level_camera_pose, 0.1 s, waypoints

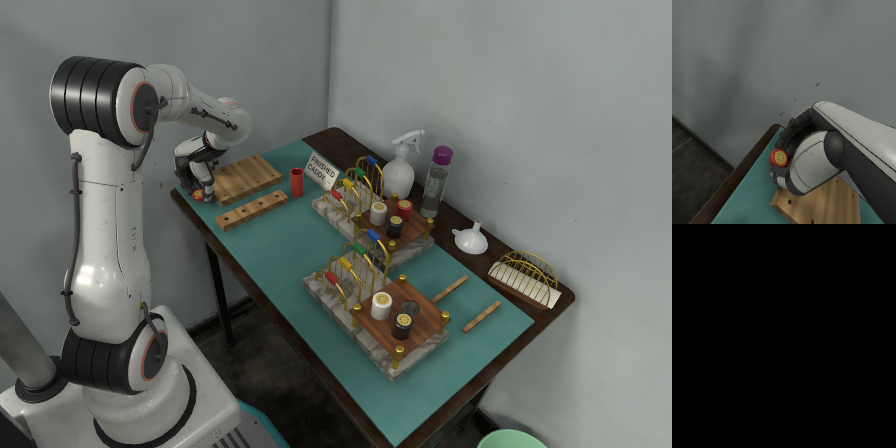R -323 770 920, -1 100 0, -75 -1 66, 29, tips 22 40 176, 34 91 177, 9 89 177, -14 61 80, -31 60 72. Base. Camera 808, 3 69 73, 100 -5 0
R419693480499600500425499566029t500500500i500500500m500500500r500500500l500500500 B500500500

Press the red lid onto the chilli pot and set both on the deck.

R419693480499600499425500566015t500510498i500497499m500496498l501499500 B500501500
